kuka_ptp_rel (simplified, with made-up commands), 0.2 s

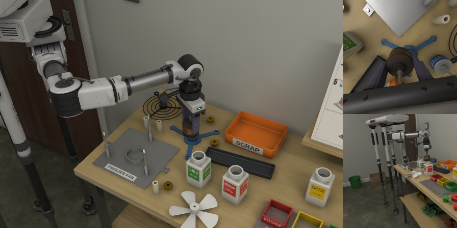R joints 63 98 -90 99 98 -89 -2, 745 -123 103, -1 0 -100, -60 80 0, 55. Torso joints 646. Base. Camera 883 -1124 998, -15 75 -64, 99 16 -5

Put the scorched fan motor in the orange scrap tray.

PTP_REL {A1 -7.45, A2 -0.51, A3 -0.69, A4 -9.24, A5 -0.39, A6 -0.71, A7 5.19}
GRIP(44.8)
SET_torso({t1 2.8})
